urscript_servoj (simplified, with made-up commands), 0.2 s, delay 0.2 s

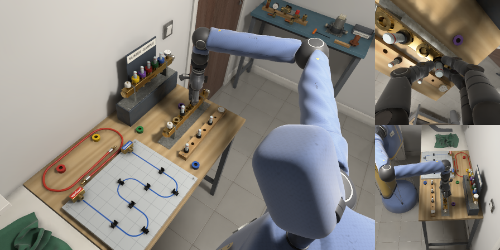R joints 103 57 -108 93 -83 6 167, 779 -489 134, 0 0 -100, 75 -66 0, 13, tips 0 -18 176, 15 18 178, -15 17 177. Torso joints 736. Camera 85 302 1118, 45 -49 -75, -67 -74 9
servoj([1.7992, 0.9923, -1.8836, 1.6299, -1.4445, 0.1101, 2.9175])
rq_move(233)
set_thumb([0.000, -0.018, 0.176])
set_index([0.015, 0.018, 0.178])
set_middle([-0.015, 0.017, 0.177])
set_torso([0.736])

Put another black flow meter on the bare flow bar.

servoj([1.8353, 0.9805, -1.9409, 1.6240, -1.4175, 0.1330, 2.8523])
rq_move(228)
set_thumb([0.000, -0.020, 0.176])
set_index([0.015, 0.020, 0.178])
set_middle([-0.015, 0.019, 0.178])
set_torso([0.734])
